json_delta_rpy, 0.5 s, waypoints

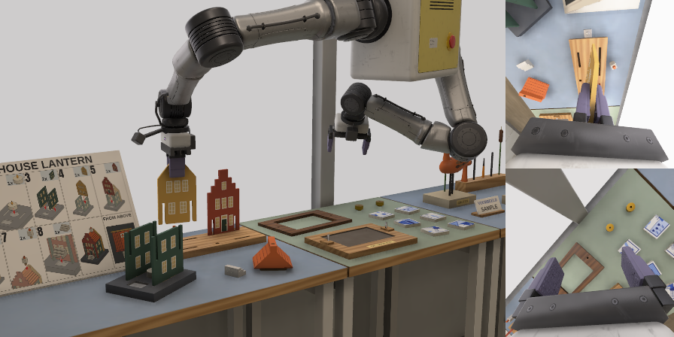R 239 -132 214, 33 -34 -88, -81 -57 -8, 94. L 416 438 211, 1 0 -100, 84 -55 1, 5. Base. Camera -812 1818 582, 57 -80 -19, -81 -58 0

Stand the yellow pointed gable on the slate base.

{"right": {"position": {"x": 0.1, "y": 0.1, "z": 0.1}}, "left": {"position": {"x": -75.5, "y": 108.9, "z": 68.7}, "rotation": {"roll": 0.2, "pitch": 0.2, "yaw": -32.7}, "grip": 0.00}, "base": {"forward": 0.1, "left": 0.0, "turn_left": 0.0}}
